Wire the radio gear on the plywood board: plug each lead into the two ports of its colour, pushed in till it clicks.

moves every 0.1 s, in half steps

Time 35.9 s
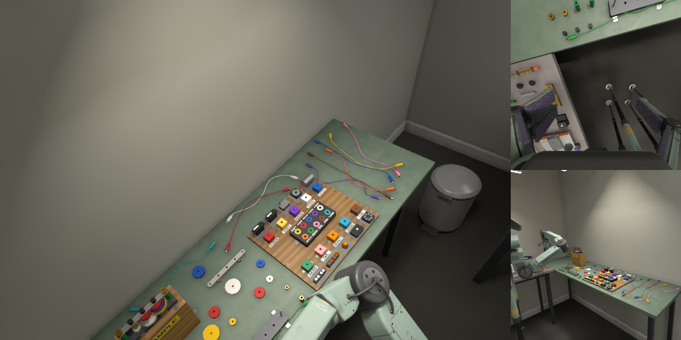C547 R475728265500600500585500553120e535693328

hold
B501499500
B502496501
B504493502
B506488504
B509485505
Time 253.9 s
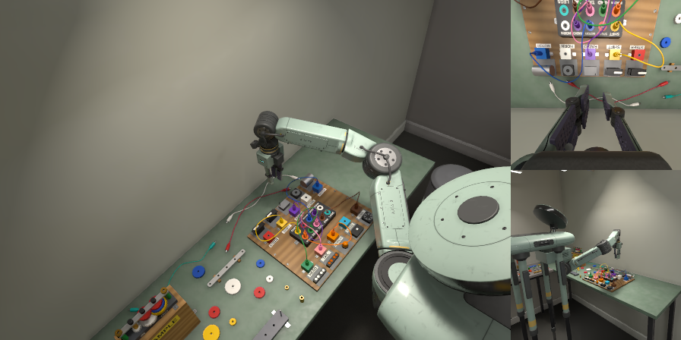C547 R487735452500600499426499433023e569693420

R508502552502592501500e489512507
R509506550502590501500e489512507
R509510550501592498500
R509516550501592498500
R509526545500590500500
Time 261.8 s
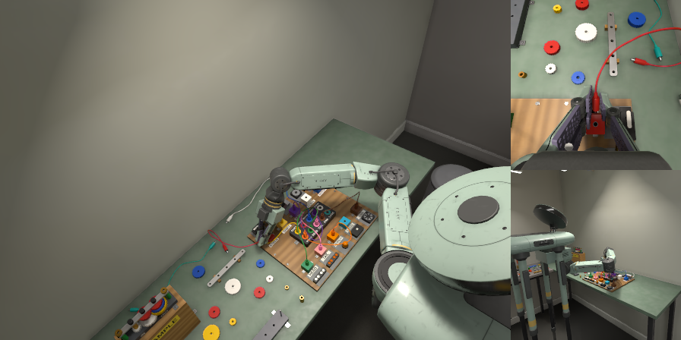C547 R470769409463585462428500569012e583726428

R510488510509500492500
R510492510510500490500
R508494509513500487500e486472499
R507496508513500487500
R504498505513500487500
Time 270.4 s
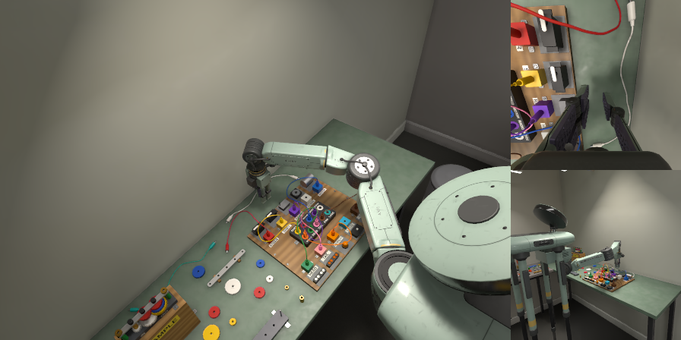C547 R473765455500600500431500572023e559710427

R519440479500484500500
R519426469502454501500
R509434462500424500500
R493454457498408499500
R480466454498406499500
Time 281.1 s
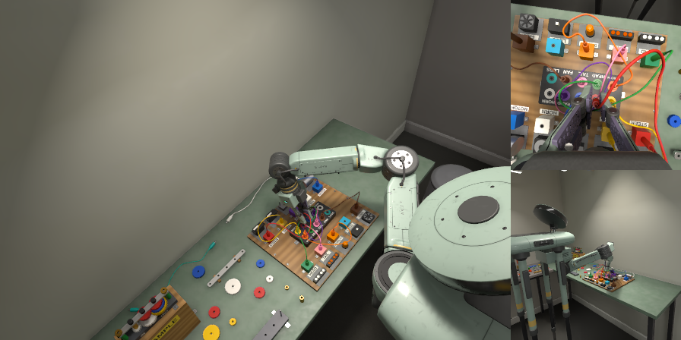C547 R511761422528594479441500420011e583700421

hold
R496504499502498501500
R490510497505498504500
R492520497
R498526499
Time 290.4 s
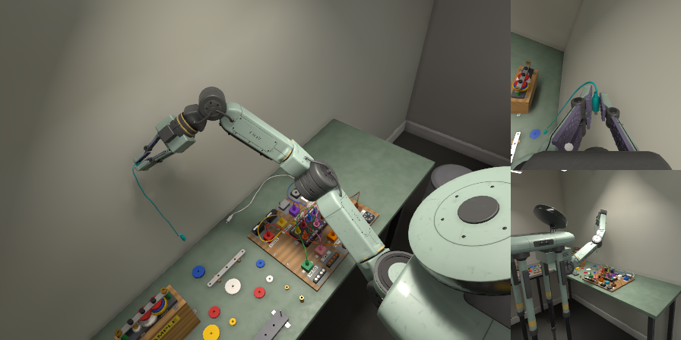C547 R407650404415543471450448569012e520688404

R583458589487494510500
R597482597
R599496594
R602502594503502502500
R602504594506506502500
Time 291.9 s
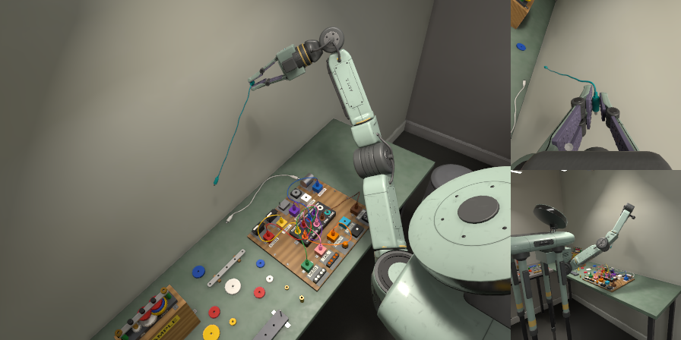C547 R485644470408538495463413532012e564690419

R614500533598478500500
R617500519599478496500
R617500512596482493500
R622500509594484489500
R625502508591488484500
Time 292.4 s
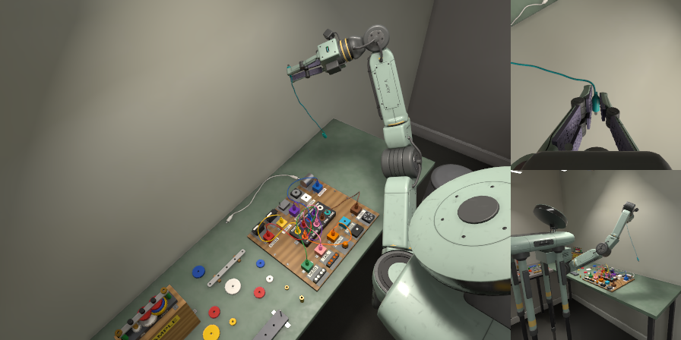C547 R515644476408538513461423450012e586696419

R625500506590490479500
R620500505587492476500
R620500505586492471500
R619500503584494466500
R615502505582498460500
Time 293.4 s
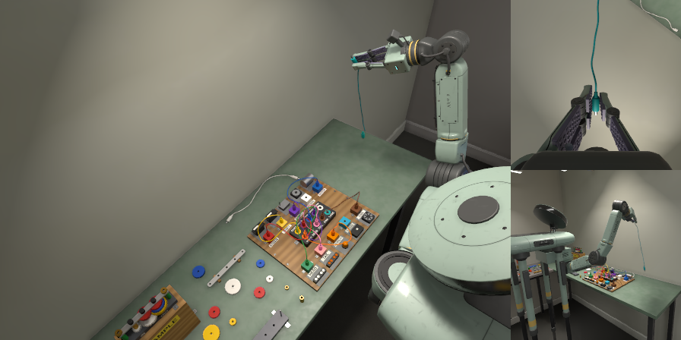C547 R561645478424538552458531415012e614704409

hold
hold
R532522504525504471500
R561548509549506440500e540524478
R562576505556498417500
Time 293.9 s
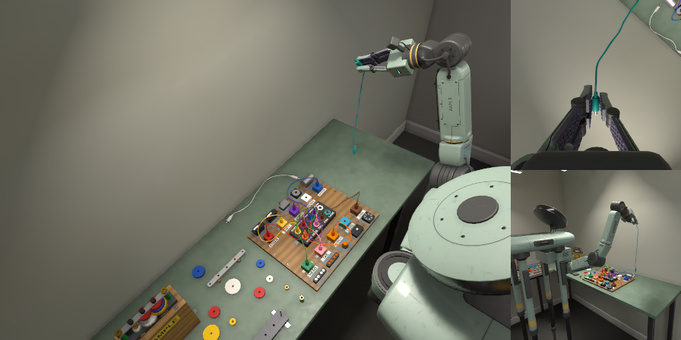C547 R567650479433543560464553423012e618706406

R532596497547488410500
R507612491536480404500
R492616484528474402500
R486616482513474404500e529496469
R485620481501480407500e525468461
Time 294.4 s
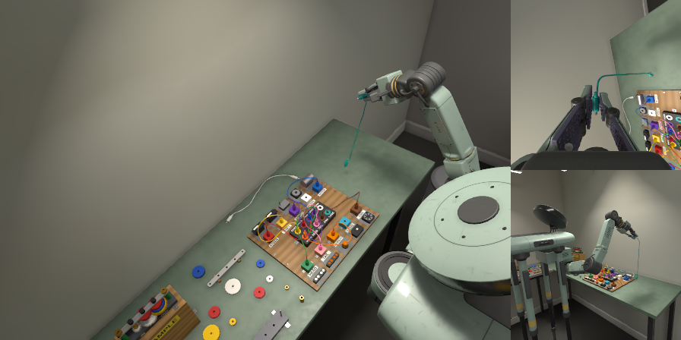C547 R569677477467565569535576445012e628712400

R488624480486492416500e513442460
R486630479475504425500e490436480
R484624472471508437500
R479608466472508451500
R468592450475506463500
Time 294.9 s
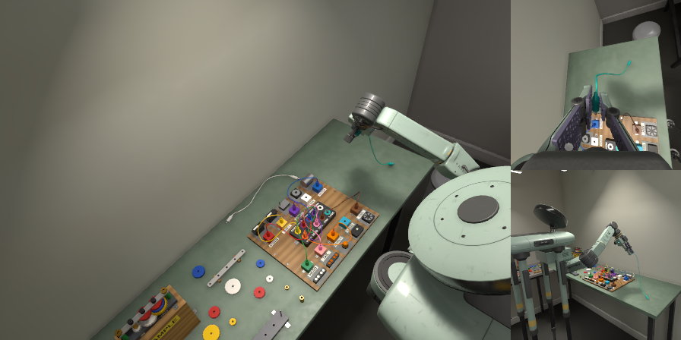C547 R565709470515583555570530435012e626700396

R455578437479504471500
R445566430484502478500
R441560426488502480500e460494532
R443560430491502483500e458504538
R446566436492500484500e459500534
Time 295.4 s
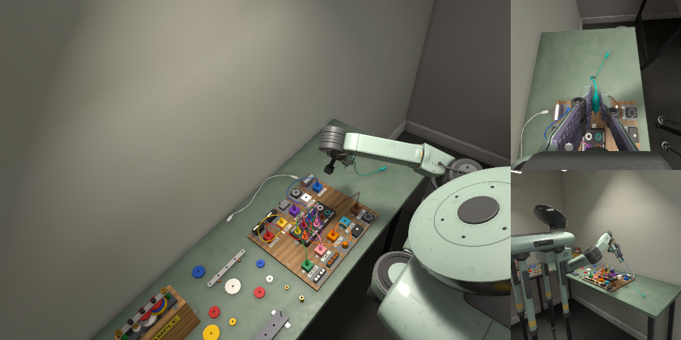C547 R553727453534583543572506431012e616697403

R453582443494500488500
R461598452496500492500e470504525
R472610468e480508520
R485610483e487510513
R495594494
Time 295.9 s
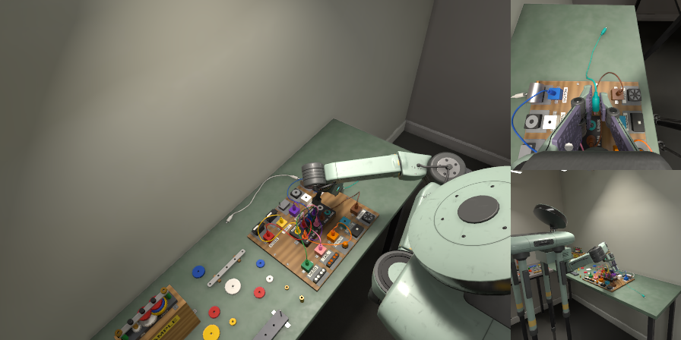C547 R544752443540581542572499431012e609698409

R498570499
R498538499
hold
hold
hold
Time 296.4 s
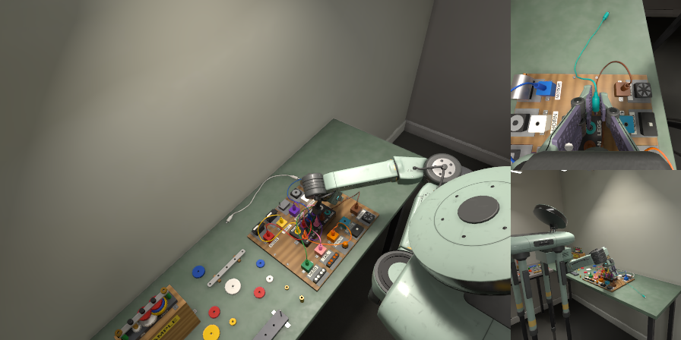C547 R544761442540582541573500431012e609701411

hold
R499520502499500502500
R499540502498500503500
R498546503496500505500
R499536502
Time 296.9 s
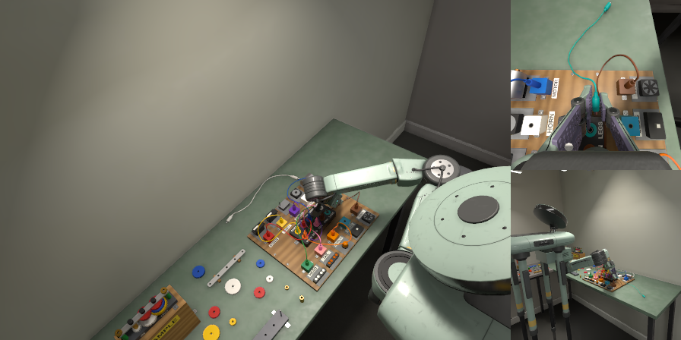C547 R543767443538583540572500431012e610705412

R497518498498502503500
R493504492
R491492493498500503500
R492488491496498505500
R490488490491500508500
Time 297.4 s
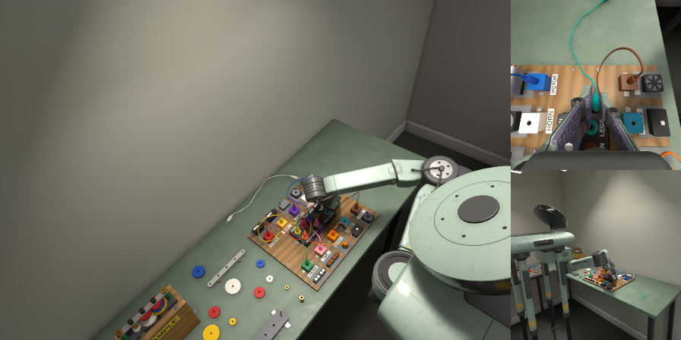C547 R542769442536585538572500431012e610706412

R490490490490500510500
R492494491486500512500
R495496494486500512500
R495498496487500513500
R495498496489500511500e516500489
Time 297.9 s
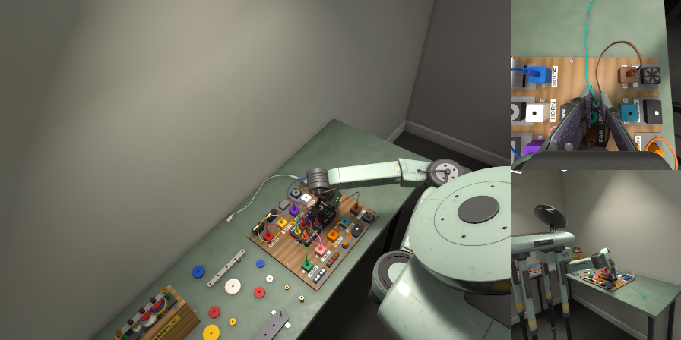C547 R540767440528592529572500431012e613709411

R497500498494500508500
R500500500498500503500
R502496501e502488494
R502490501498500499494e499476492
R495474496500500500494e493472492
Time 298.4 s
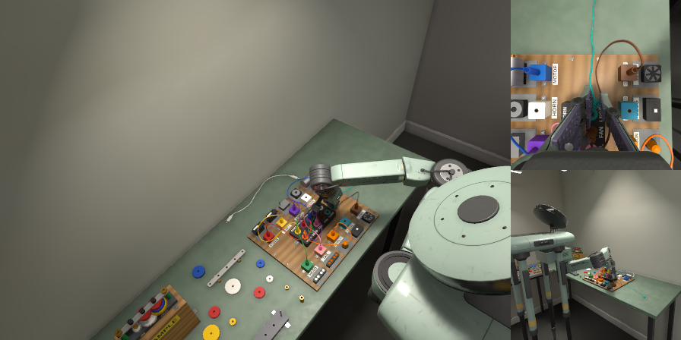C547 R540766440525593526572500431012e614705409

R485462493500500500494
R474468488
R469488484499500502500
R477498487
hold
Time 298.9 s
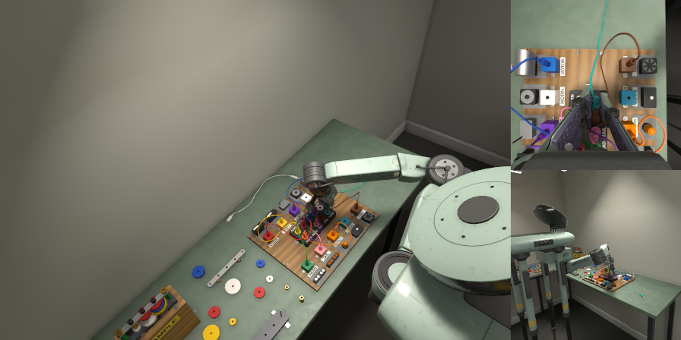C547 R535760437524594526572500431011e610702410

hold
hold
R499510502494500505500
R500518500488500509500
R502522501491500508500
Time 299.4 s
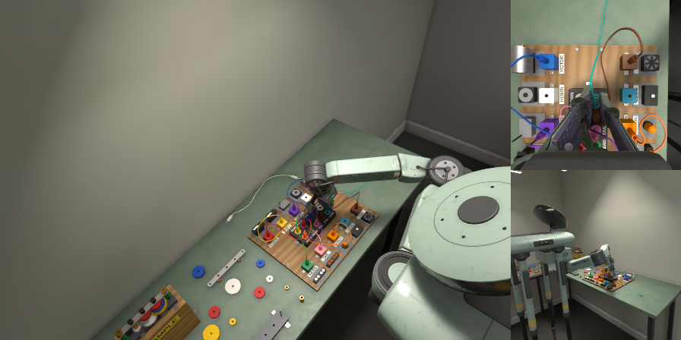C547 R535762437521595521572500431011e611704411

R502520501
R500516500
R500514500
R500512500
R500512500
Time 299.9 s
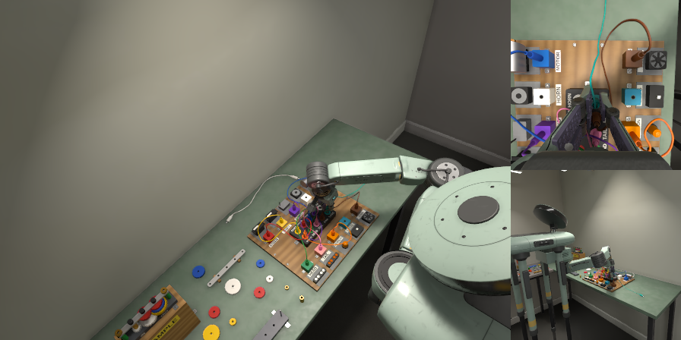C547 R535766437519596520572500431011e612706411

R500514500
R500516500
R500520500
R500522500
R502526501
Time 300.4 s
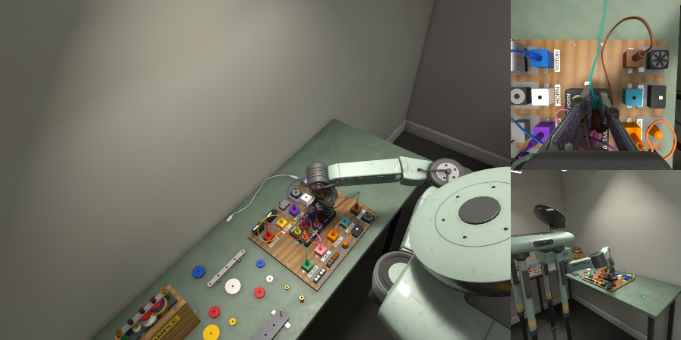C547 R535767437519596521572501431011e612707411

R502528501
hold
hold
R500512500
R500504500498500499510
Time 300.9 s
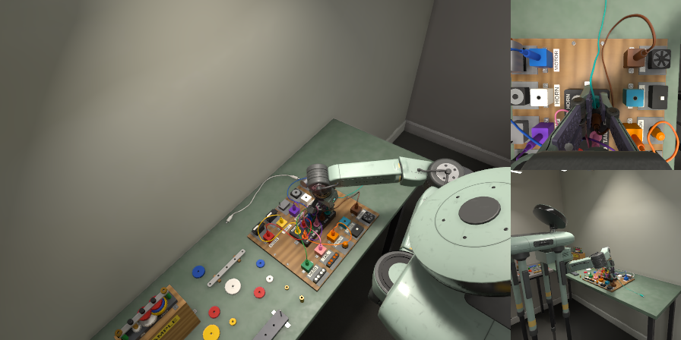C547 R535768437519596521572501431011e613707411

R500504500498500499506
R500502500
hold
R500492500
R500462500499504502500
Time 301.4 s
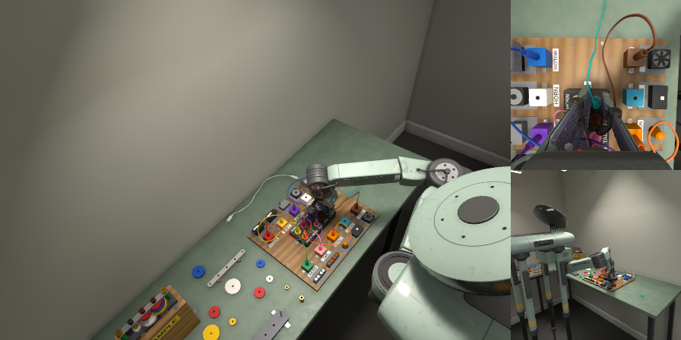C547 R535768437520596520572500431017e612707411

R500426500499514502506
R502392501498542503500
R504378501496572505500e473446492
R521388516495588506500e484472498
R543410533498594506500e500494497
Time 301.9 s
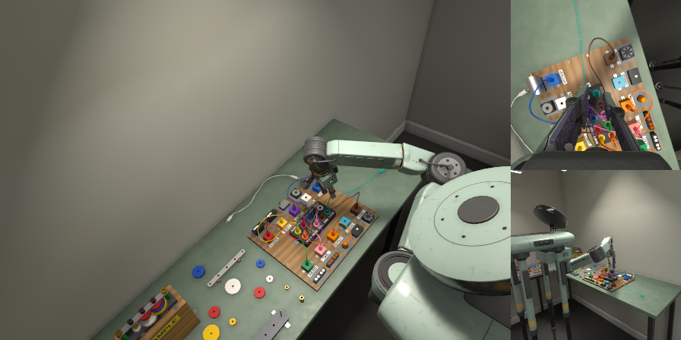C547 R536743438522597509536500407023e609697409

R565444550498594506500e517500488
R577472560499596507500e528508484
R582492564502596507500e532510482
R582500564502596507500
R578502563504594505500
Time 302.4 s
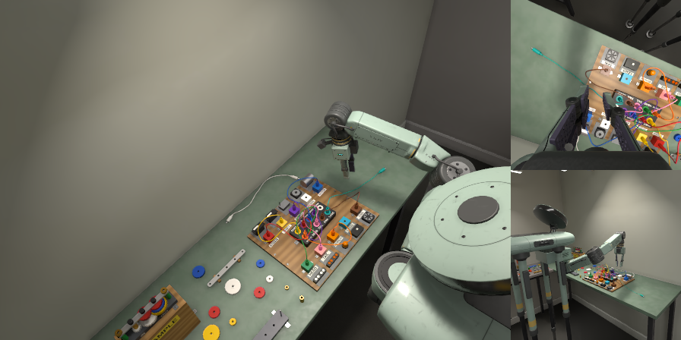C547 R554735452515599492455499411023e615699405

R578502563505594504500
R578502563508594503500
R575502560508592503500
R576500562509592502500
R577502564510592500500e510508497
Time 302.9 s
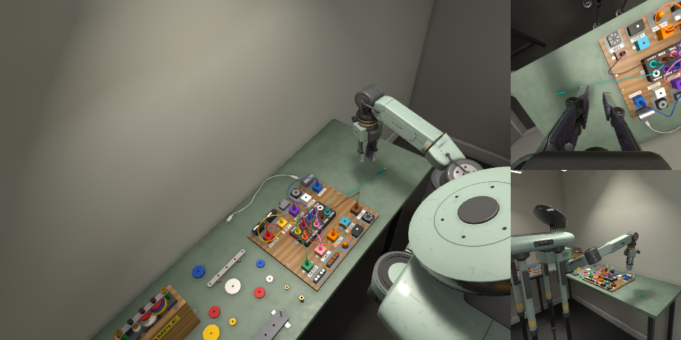C547 R574735468502599489404499473023e619698401

R581506565511592499500e508512503
R578520563510590497500e506512502
R568550555508592496500
R553580543508590496500
R530602526508586493500
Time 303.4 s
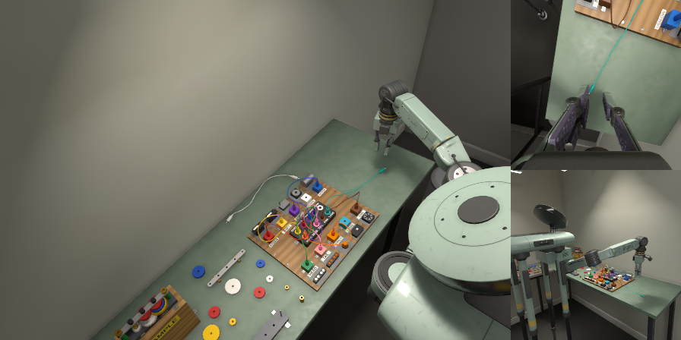C547 R593744483498600496415500553023e622703402

R510608510506576495500
R499596502505550496500
R500570500501522498500
R500538500501506498500
hold
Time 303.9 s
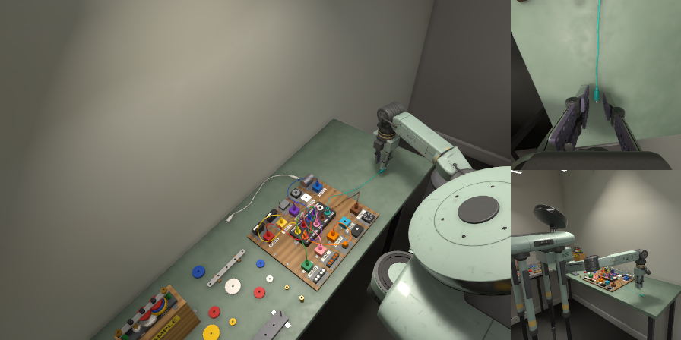C547 R594765484500600499442501581023e626710401

hold
hold
R507534508
R515564514
R513576513
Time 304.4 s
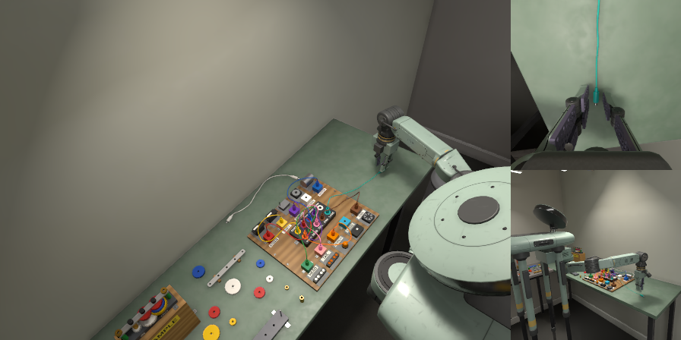C547 R595771486500600500442500581023e627713401

R504558505
R500532500
hold
hold
R500500500500500500486
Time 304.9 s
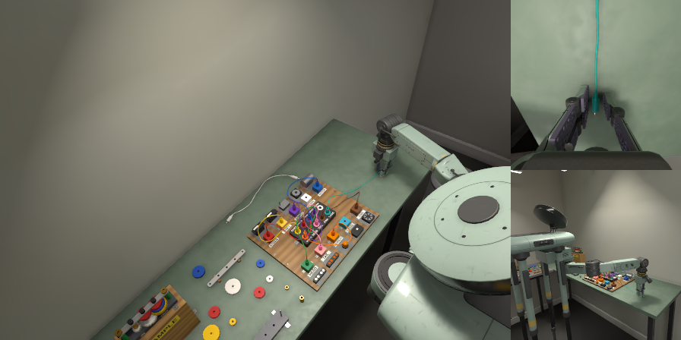C547 R596779486500600500441500581023e627717402

hold
hold
hold
hold
hold
R498462499502492501500
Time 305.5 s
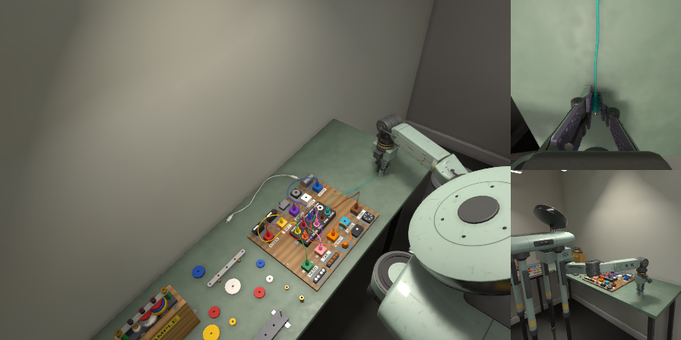C547 R596779487500600500441500581012e627717402

R496422495502482501500
R495384494500456500500
R493374492500430500500
R492370494500412500500
R489378491500406500500
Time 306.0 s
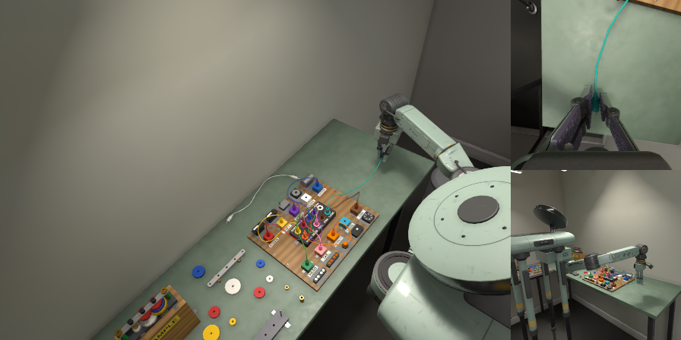C547 R595752485500600501412499547012e625705400

R474398485500404500500
R456422476500404500500
R435456463500404500500
R417482454500404500500
R408498449498404499500
